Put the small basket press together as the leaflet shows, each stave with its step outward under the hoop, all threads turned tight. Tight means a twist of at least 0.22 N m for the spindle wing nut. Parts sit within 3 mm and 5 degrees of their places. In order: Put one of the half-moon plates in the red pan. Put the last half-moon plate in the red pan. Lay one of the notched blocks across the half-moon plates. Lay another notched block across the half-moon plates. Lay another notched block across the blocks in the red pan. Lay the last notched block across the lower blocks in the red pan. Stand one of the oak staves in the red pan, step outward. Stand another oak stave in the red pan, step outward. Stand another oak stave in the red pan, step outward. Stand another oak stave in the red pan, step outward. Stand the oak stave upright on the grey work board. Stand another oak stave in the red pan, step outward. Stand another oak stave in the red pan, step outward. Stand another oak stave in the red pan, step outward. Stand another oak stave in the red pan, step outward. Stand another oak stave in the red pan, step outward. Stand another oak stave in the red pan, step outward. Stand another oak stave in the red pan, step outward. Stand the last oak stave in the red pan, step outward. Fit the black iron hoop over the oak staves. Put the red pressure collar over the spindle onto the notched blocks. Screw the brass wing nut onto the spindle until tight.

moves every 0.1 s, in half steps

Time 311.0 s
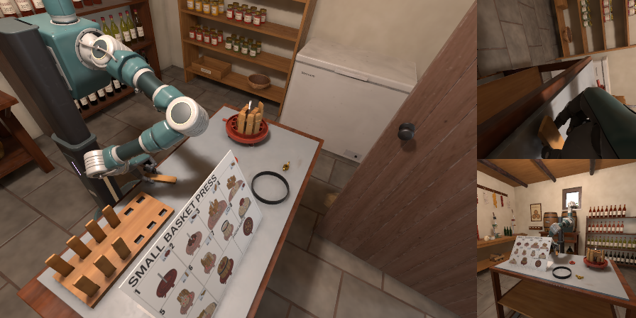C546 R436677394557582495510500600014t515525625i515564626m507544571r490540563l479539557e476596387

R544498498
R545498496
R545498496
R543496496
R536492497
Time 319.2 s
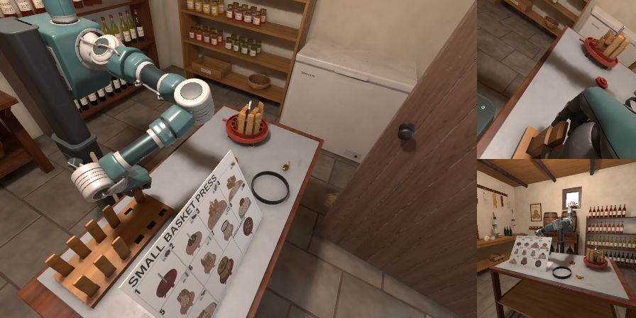C546 R432659366491599509548496588016t515523624i516565626m507544566r490542559l478541553e480587391

R498496504t500497500i500503500
R498488504t500493500i500510500m500500502r500500502l500500502
R500476502498500498500t500494500i500509499m500498504l500500503
R500458502494498495500t500497500m500500506l501498505
R498444504491496493500t500501500m499500506r500500502l501498503
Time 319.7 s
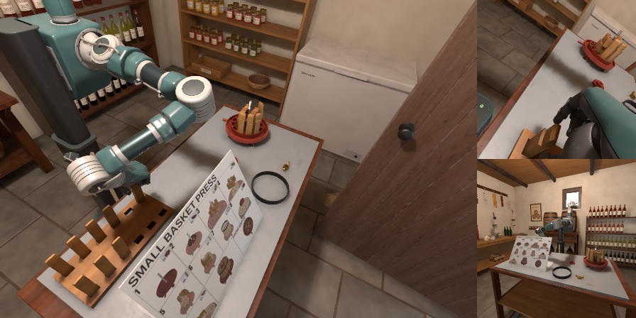C546 R432654366493599508548497588026t515517624i515575625m507543570r490542561l478540556e481585392

R495446506489484489500l500499503
R495458506489470487500r499500502l500500502
R498474504495450491500m500500501r499500502
R500488502498436498500
R500494502500428500500
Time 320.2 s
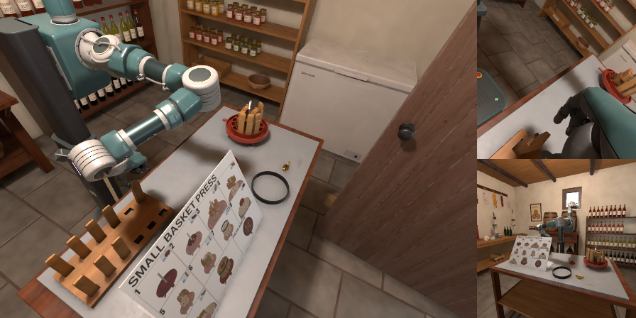C546 R432644366500600500508500600025t515519624i516575625m506543574r490542564l479539560e484580398

R500494502500426500500r500499501
R500494502500426500500
R500496502500426500500
R498496504500426500500r500499501
R498496504500428500500
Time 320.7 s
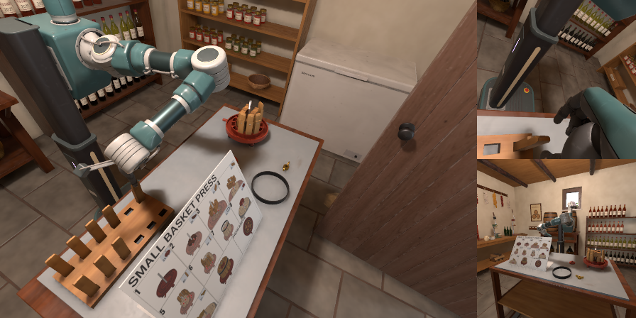C546 R432644366500600500449500586025t515519624i516575625m506543574r490541565l479539560e489572410

R500494502500430500500
R500496502500434500500
R500496502498450500500
R498498502498468502500
R498498502500484502500
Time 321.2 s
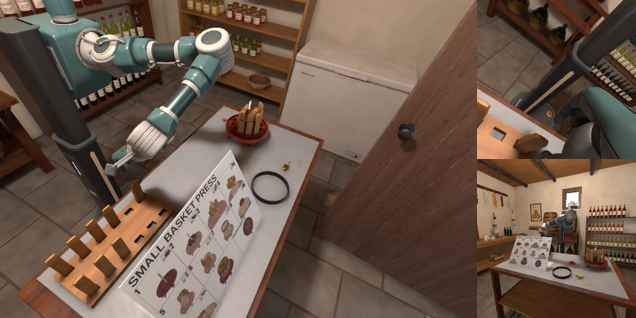C546 R432643366500600500413500549025t515519624i516575625m506543574r490540566l479539560e491564422

hold
hold
R498500500
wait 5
Rt500499500i500501501m500500501
Rt500493501i501509501m500501511
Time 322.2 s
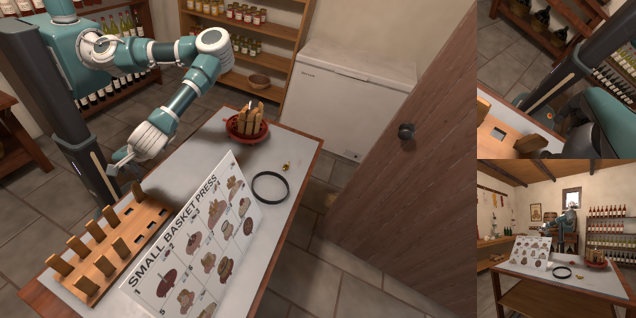C546 R432643366500600500412500548026t515519624i516577626m506543575r490540566l479539560e491564423

Rt500482501i504520501m499510532
Rt500475500i505525499m499538547
Rt501478498i506521498m501559538
Rt500485497i505511498m501545519
Rt500493498m501526502
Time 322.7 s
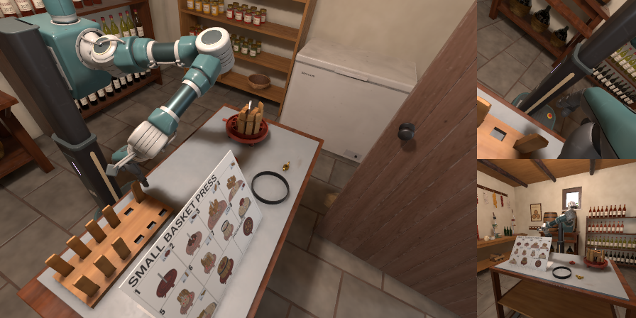C546 R432643366500600500412500548096t515490624i523605625m506597626r490540566l479539560e491564423

Rm500511499
Rm500508499
R498500498t500508501i500494501m500496500
R497498486t500513501i500488501m500488500
R499498466t500515501i500486501
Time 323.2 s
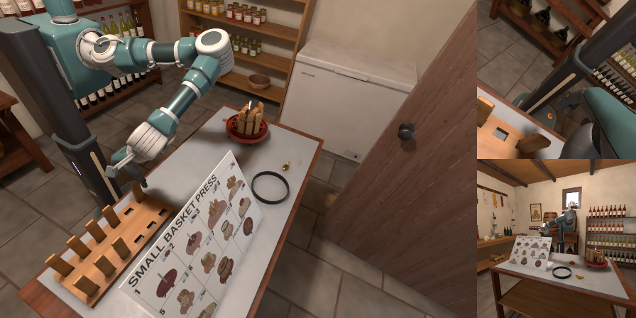C546 R432642364500600500412500548083t515498624i524596626m506596625r490540566l479539560e491565422

R500498436t500513500i500488500m500488500
R500498410t500513500i500489500m500488500
R502498394t500513500i500489500m500488500
R502500390t500513500i500488500m500488500
R500500390t500511500i500488500m500488500
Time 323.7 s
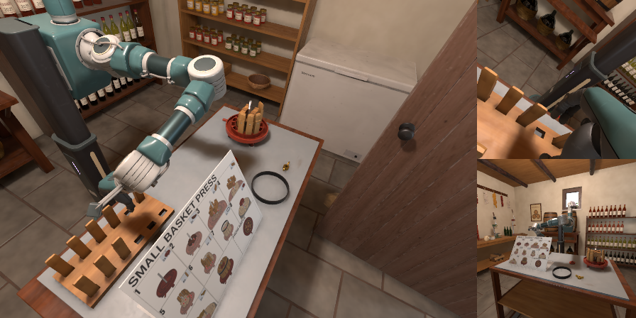C546 R433642341499600501412499548050t515515624i524580626m506580626r490540566l479539560e487576404

R500500394498498498500t500509500i500488500m500488500
R501504404t500501500i500498500m500498500
R501510422t501504499i500497499m500497499r500501498l500500498
R500512452t500502500i500498500m500498500r501500500l501500500
R502512478t500502500i500497500m500497500
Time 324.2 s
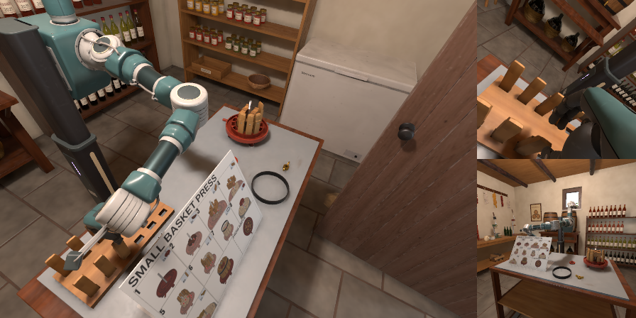C546 R434644318500600501412499547031t515524624i524570625m506570625r490540565l479539559e477587387

Rt500503500i500497500m500497500r500500498l500500498
R500502502t500501500i500499500m500499500r500500501l500500501
Rt500505499i500498499m500497499r499500499l500500499
Rt500499500i500501500m501500500r500500502l500500502
Rt500499500i500501500
Rl500500501
R500496504m500501500
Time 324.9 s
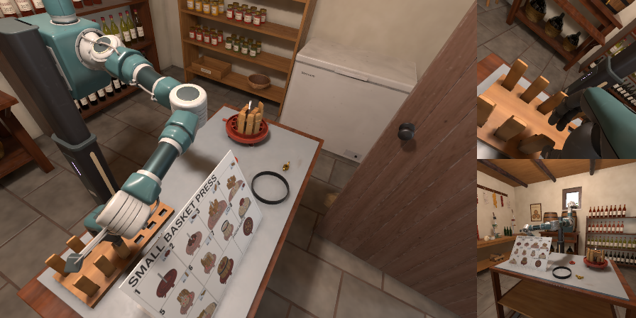C546 R434645317500600500412500547027t515526624i524568625m507568625r490540566l478539560e477588386

hold
hold
hold
R499510506t500502500i500498500m500497500
R501522508t500504500i500496500m500495500
